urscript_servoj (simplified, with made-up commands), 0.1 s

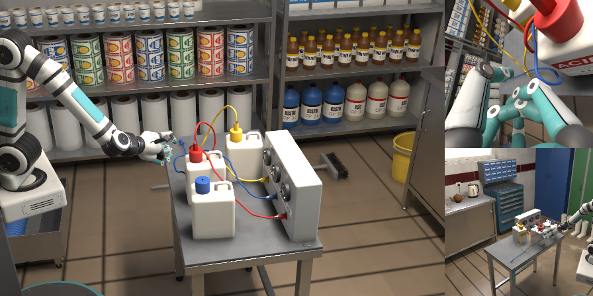R joints 37 2 140 101 49 63, 539 -124 182, 85 29 -44, -50 21 -84, 37, tips 0 -26 147, -15 4 116, 15 21 147, -16 21 146, 21 8 90. Torso joints 572. Base. Camera -87 -1579 1071, 43 75 -49, 86 -50 -1
servoj([0.6404, 0.0409, 2.4477, 1.7555, 0.8519, 1.0974])
rq_move(196)
set_thumb([0.000, -0.026, 0.147])
set_index([-0.015, 0.004, 0.116])
set_middle([0.015, 0.021, 0.147])
set_ring([-0.016, 0.021, 0.146])
set_little([0.021, 0.008, 0.090])
set_torso([0.572])
set_base([0.000, 0.000, 0.0000])

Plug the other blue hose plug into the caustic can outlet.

servoj([0.5549, 0.0408, 2.3844, 1.5544, 0.7966, 1.0292])
rq_move(195)
set_index([-0.018, 0.006, 0.112])
set_middle([0.016, 0.022, 0.147])
set_little([0.020, 0.007, 0.093])
